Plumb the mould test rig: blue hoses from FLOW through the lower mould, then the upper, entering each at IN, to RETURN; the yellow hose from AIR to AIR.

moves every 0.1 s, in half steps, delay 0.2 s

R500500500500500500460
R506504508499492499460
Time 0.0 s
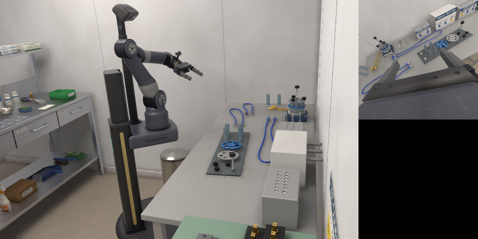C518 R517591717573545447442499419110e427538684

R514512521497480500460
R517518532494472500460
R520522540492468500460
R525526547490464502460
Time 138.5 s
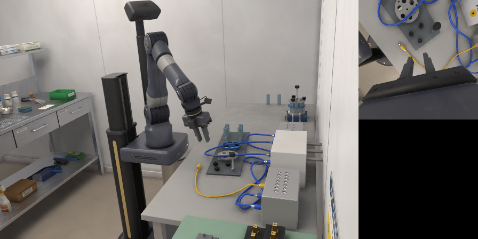C518 R515632574523596517583490444028e471530630

R478564521523470502500
R480568519524470500500
R481566518523470499500
R485560516520474496500
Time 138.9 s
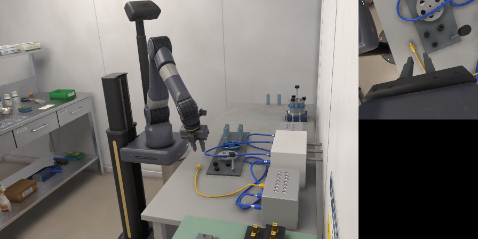C518 R509645580515592537594499465028e475535618

R488548513517480496500
R492526509510490498500
hold
hold
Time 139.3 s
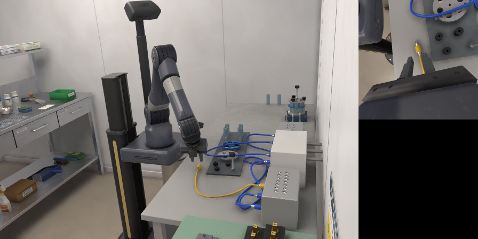C518 R506657583509585552598500482028e480543604

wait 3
R500500500
hold
R500500500
R500500500
hold
hold
R501512511
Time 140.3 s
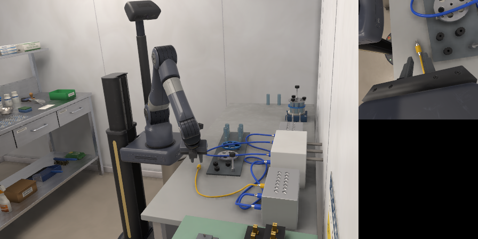C518 R506657583509585552598500482028e480544603

R502524521
R503532527
R501534528
R503530524500502500500
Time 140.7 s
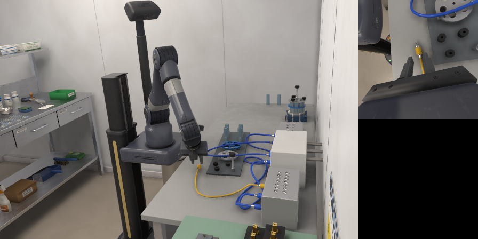C518 R507661585509585552598500482028e481544602

R502524518
R502522515
R501520514
R502510507
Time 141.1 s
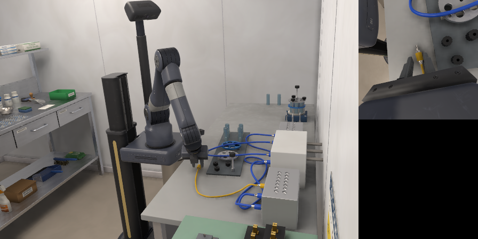C518 R507667590510585552598500481028e483546601

R500502503
hold
R499500501500500500472
R500498500
hold
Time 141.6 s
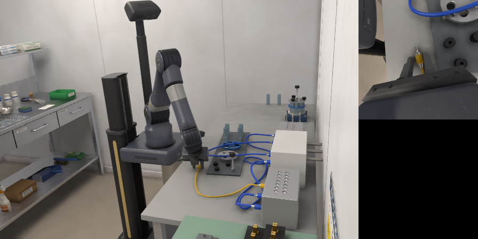C518 R508670592510585552598500481028e484547600

hold
R499496501
R500480500
R499458499499502499500
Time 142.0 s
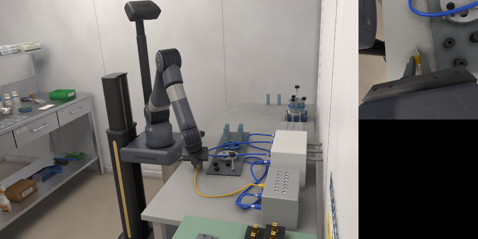C518 R508669591510585552598500481016e484547600

R498444490494512500500
R496440480487522502500
R497448473485528502500
R497458470485532502500
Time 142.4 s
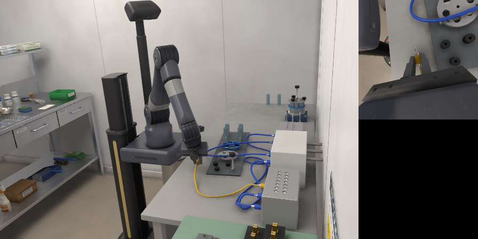C518 R508662590512586550597500478016e481542605

R498462469483532501500
R500464470483532501500
R504466469484532499500
R508466464486534498500
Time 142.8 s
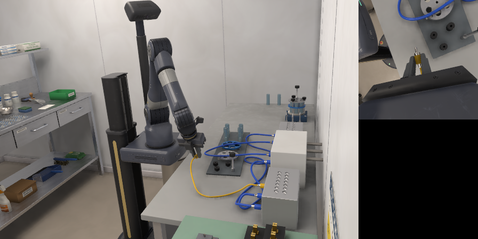C518 R507652584520591535590497456016e475535616

R514468461486534498500
R521470459487534496500
R528472458488534495500
R535474456488534495500
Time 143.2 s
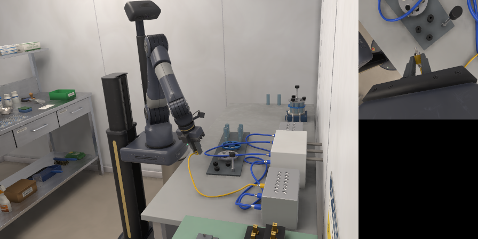C518 R509645576528594519576491435016e471532623

R544478454491534495500
R550482454494534492500
R554486455495534490500
R559490459497536489500
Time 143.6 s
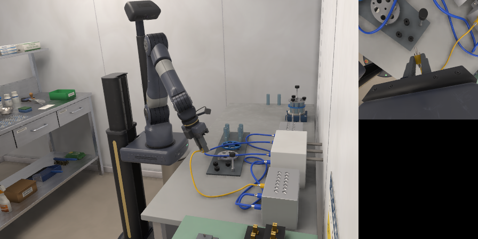C518 R517639567534594504556483419016e472531625

R565494464499534489500
R569500468502534489500
R575506474504534487500
R577510478505534486500
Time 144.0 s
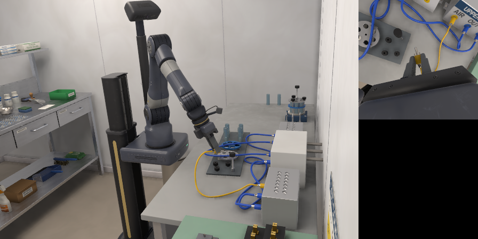C518 R529637557540591492532478408016e476533622

R574516483508532488500
R572522489511532488500
R569530495511532488500
R567538501514532488500
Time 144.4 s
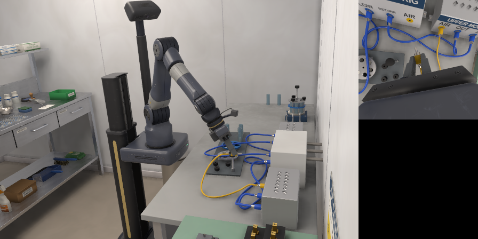C518 R546640552545588485506481402016e483537617

R564544507515532489500
R559546510514530491500
R550548513512526492500
R540546515510520492500
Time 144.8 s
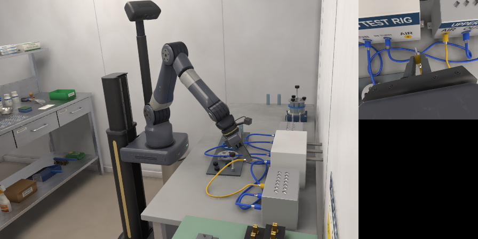C518 R561648552548586483480492402016e493542612

R528542517504512496500
R515532516501504499500
R505518510
hold
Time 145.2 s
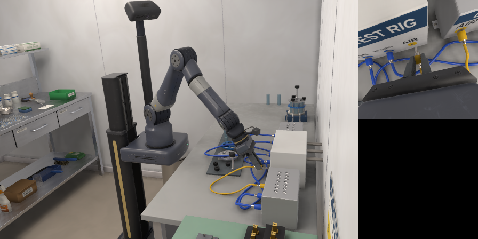C518 R570658555549585481465499406016e501548609

R499500501500500500500
hold
hold
R507496498
R515496495
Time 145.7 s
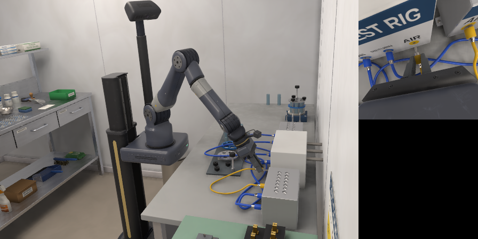C518 R571661556549585481465500406016e502549609

R517498493501500501500
R515498495
R512498495
R511498497
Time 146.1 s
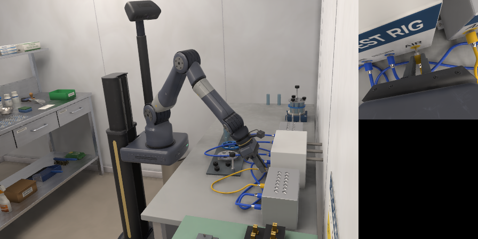C518 R575661555549586482465500406016e504551608

R510498498
R507498498
hold
hold
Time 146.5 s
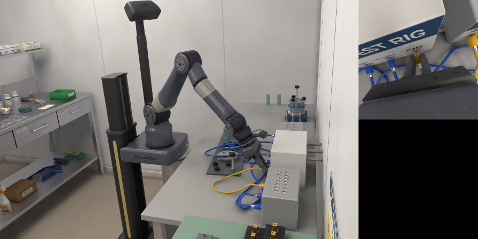C518 R576661554548586482465500406016e505552608

R508498497
R515498495498500496500
R521498492
R528498490
R531498487497500494500
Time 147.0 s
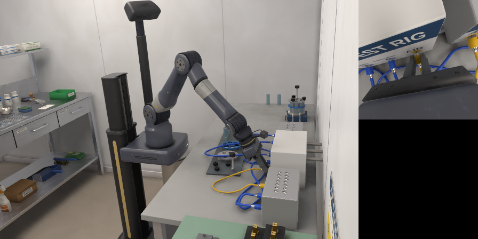C518 R577661554549586482465501406016e505552607

R531496487
R532496488
R529496489
R522496490
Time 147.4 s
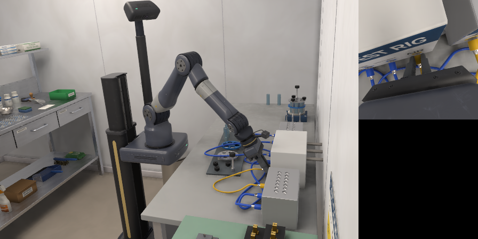C518 R578661554548586483465501406016e506553607

R512498495497500494500
R504498498497500497500
R499498501
R497498503
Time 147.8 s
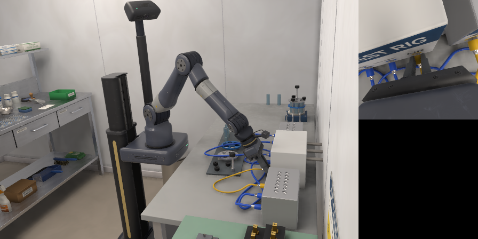C518 R578661554548586482465501406016e506553607

hold
hold
R497498503500500500515
hold
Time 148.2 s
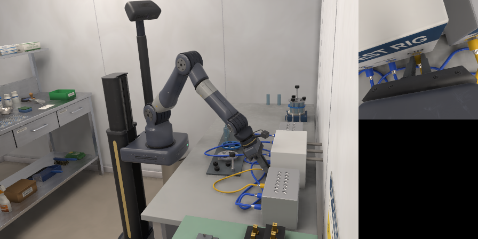C518 R578661554549585481465500406016e506552607

hold
hold
R493488502
R483470504
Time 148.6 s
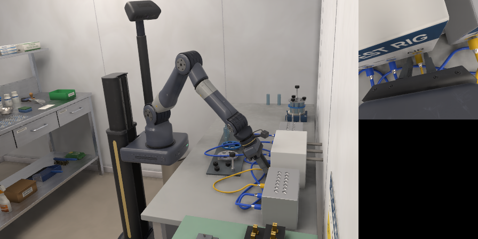C518 R578661554549585481464500407031e506552608

R474448508
R467430513
R468414512501500499500
R472404510
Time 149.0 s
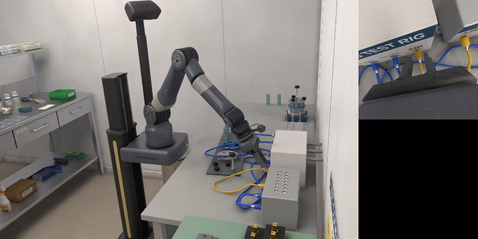C518 R574653555549585481464500407031e502548610

R476398508
R478398510
R479410508
R483432507
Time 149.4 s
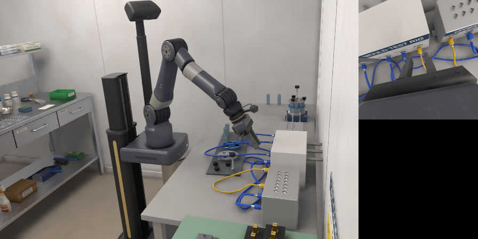C518 R568632557549585482465501406031e491539619

R492458503499500501500
R497482500
hold
hold
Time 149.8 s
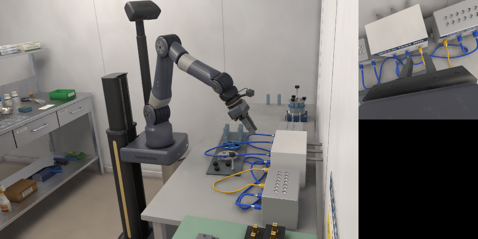C518 R565619559549585481465500407031e485534626

hold
hold
hold
hold
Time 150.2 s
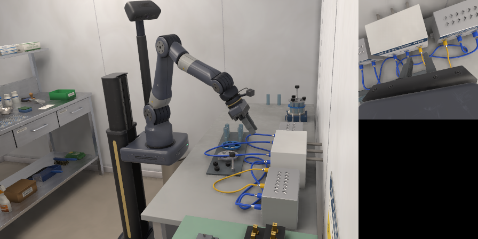C518 R565619558549585481465500406031e485534626

hold
hold
hold
hold
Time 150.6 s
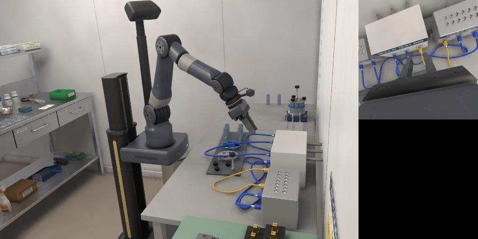C518 R565619558549585481465500406031e485534626

done
